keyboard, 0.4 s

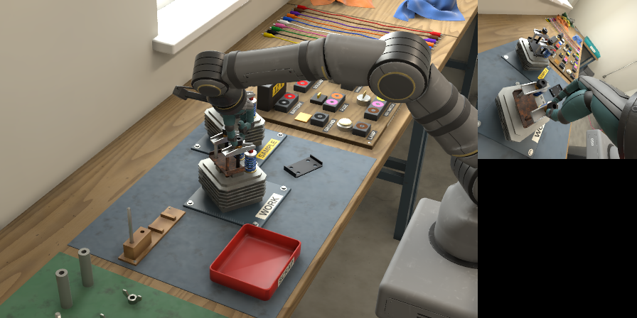R 11 731 1174, 0 100 0, 55 0 84, 5, tips 13 27 104, 13 52 105, 5 37 62. Base. Camera 887, 1 55 83, 100 -2 0

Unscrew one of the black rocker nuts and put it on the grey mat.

> s1 q45 x5 thumb 0 5 -2 index 1 -5 -2 middle 0 0 -3
